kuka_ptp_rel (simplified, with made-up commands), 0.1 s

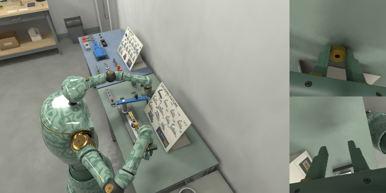R joints 114 79 -83 117 -129 137 86, 392 -386 211, 0 0 -100, -99 13 0, 38. L joints 94 18 -96 47 130 -88 -38, 647 147 17, 0 -25 -97, 100 1 0, 27. Torso joints 283. Base. Camera 182 -898 1252, 26 65 -71, 92 -39 -2

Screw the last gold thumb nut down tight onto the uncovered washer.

R: PTP_REL {A1 -0.05, A2 -0.07, A3 -0.03, A4 -0.10, A5 -0.01, A6 -0.05, A7 -0.01}
L: PTP_REL {A1 2.98, A2 0.83, A3 -2.04, A4 2.00, A5 2.04, A6 -0.05, A7 3.99}
L: GRIP(1.0)
